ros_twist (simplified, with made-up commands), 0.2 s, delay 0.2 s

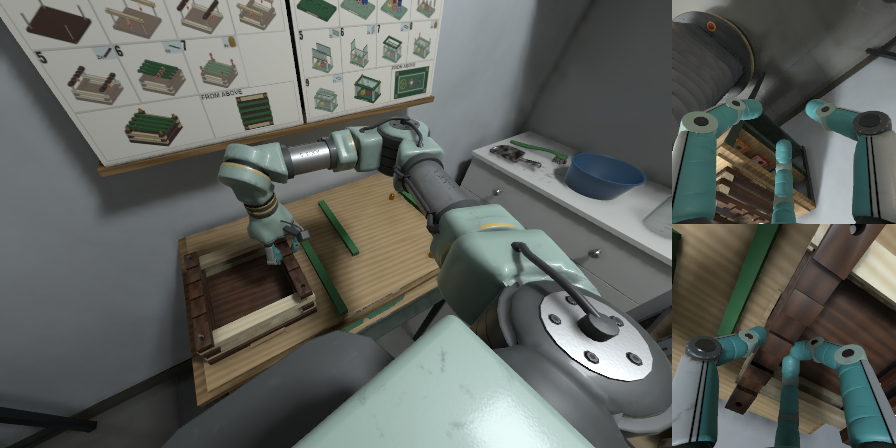R 454 -140 252, -2 -10 -100, 11 99 -10, 19, tips 0 -26 146, 6 12 141, -6 12 141. L 301 402 297, 0 0 -100, 29 96 0, 49, tips 0 33 147, 28 -17 146, -28 -16 147. Base. Head -34 46. Camera 92 -44 715, 57 -40 -72, -57 -82 0

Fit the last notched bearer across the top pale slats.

right_twist: {linear: {x: -0.004, y: 0.000, z: -0.047}, angular: {x: 0.01, y: -0.05, z: 0.00}}
right_gripper: {position: 0.005}
right_thumb: {thumb_x: 0.000, thumb_y: 0.000, thumb_z: 0.000}
right_index: {index_x: 0.000, index_y: 0.000, index_z: 0.000}
right_middle: {middle_x: 0.000, middle_y: 0.000, middle_z: 0.000}
left_twist: {linear: {x: 0.000, y: 0.000, z: 0.000}, angular: {x: 0.00, y: 0.00, z: 0.00}}
left_gripper: {position: 0.049}
left_thumb: {thumb_x: 0.000, thumb_y: 0.000, thumb_z: 0.000}
left_index: {index_x: 0.000, index_y: 0.000, index_z: 0.000}
left_middle: {middle_x: 0.000, middle_y: 0.000, middle_z: 0.000}
cmd_vel: {linear: {x: 0.000, y: 0.000}, angular: {z: 0.00}}
head: {pan: 0.00, tilt: 0.00}
